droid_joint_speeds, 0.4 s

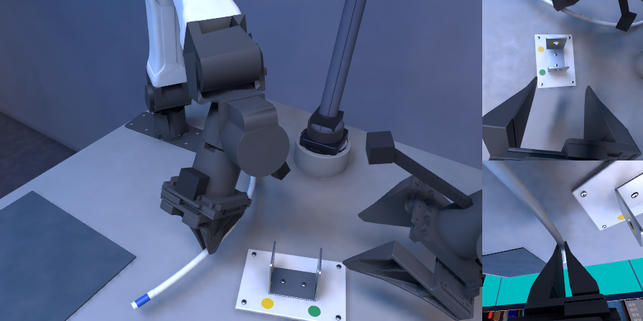R joints 53 11 110 44 115 58, 305 -44 47, 48 -8 -87, 14 99 -1, 7. L joints 9 -19 134 56 55 107, 260 137 117, 3 -58 -81, -100 -9 3, 75. Camera 616 181 490, -68 -39 -62, -50 87 0

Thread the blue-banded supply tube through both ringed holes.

[-0.23, -0.28, 0.10, -0.31, -0.43, -1.35, 1.00, 0.00, 0.00, 0.00, 0.00, 0.00, 0.00, 0.00]
